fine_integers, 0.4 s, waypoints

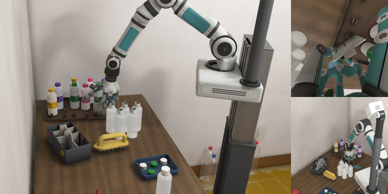R 617 26 81, 14 -4 -99, -23 -97 0, 29, tips 0 -23 147, 112 -36 129, 13 18 147, -13 18 146, 20 7 93. Base. Camera 226 1565 854, 11 -90 -41, -99 -15 6
61656,2554,8110,30923,-3645,2179,2869,0,-2263,14661,11187,-3644,12905,1319,1808,14665,-1299,1778,14618,2000,664,9324,0,0,0

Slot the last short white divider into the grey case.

61714,2524,7455,30931,-3645,2217,2890,0,-2271,14660,11171,-3619,12879,1334,1778,14710,-1254,1729,14623,2006,665,9296,3,1,0
